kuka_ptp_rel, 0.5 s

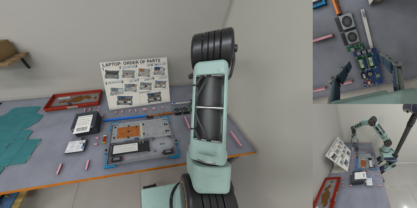R joints 9 40 -24 82 17 63 -126, 545 -237 862, -1 0 -100, 100 0 -1, 101. Torso joints 243. Base. Camera 1 123 1384, 71 -10 -69, -14 -99 0

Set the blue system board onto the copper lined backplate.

PTP_REL {A1 1.09, A2 1.87, A3 0.60, A4 -0.66, A5 0.46, A6 -1.22, A7 -0.67}
